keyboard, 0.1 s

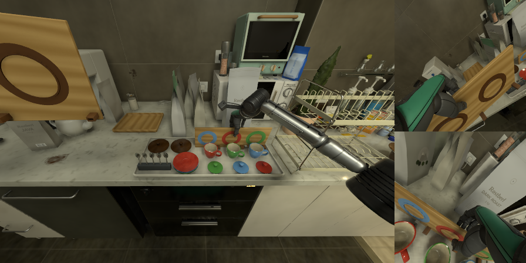R 172 360 501, 0 100 0, 0 0 100, 32, tips 15 23 124, 21 70 125, 4 70 125, -13 71 122, -28 73 109. L -399 -2 250, -1 100 8, 0 8 -100, 2, tips 15 -37 125, 20 -55 125, 5 -53 125, -12 -50 120, -27 -55 108. Base. Head 0 30. Camera 471, 0 59 81, 100 0 0

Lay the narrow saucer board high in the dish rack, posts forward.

R> x6 thumb 0 4 0 index 0 -5 0 middle 0 -6 0 ring 0 -6 0 little 0 -5 0 L> x2
